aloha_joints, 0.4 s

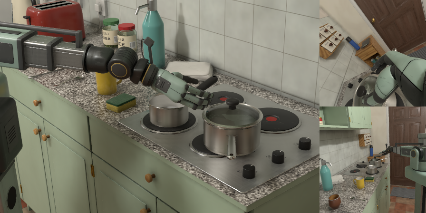R joints 99 86 66 76 14 -21 71, -12 -748 1099, 56 -74 -37, -83 -52 -21, 68, tips 15 5 124, 21 88 126, 4 88 125, -12 89 122. Torso joints 715. Camera -1401 -820 1672, 90 12 -41, 12 -99 -4
[1.724, 1.495, 0.066, 0.076, 0.245, -0.369, 1.244, 0.71, 0.015, 0.005, 0.124, 0.021, 0.088, 0.126, 0.004, 0.088, 0.125, -0.012, 0.089, 0.122, 0.715]

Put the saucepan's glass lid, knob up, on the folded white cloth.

[1.640, 1.607, 0.093, 0.103, -0.130, -0.776, 1.506, 0.70, 0.015, 0.005, 0.125, 0.021, 0.087, 0.126, 0.004, 0.087, 0.125, -0.012, 0.088, 0.122, 0.715]
